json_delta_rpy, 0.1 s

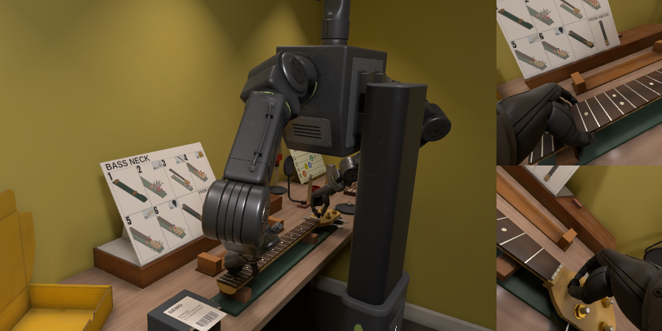R 218 -356 22, 0 0 -100, 100 4 0, 5, tips 13 28 104, 14 52 105, 6 37 53, -8 34 48, -18 34 44. L 197 127 5, 2 -44 -90, -100 -5 0, 34, tips 12 -8 105, 12 -71 105, 5 -38 53, -8 -36 47, -18 -35 43. Base. Camera -350 892 525, 56 -79 -24, -81 -59 3

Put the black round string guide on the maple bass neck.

{"right": {"position": {"x": -0.2, "y": 0.2, "z": -2.1}, "grip": 0.00}, "left": {"grip": 0.23}}
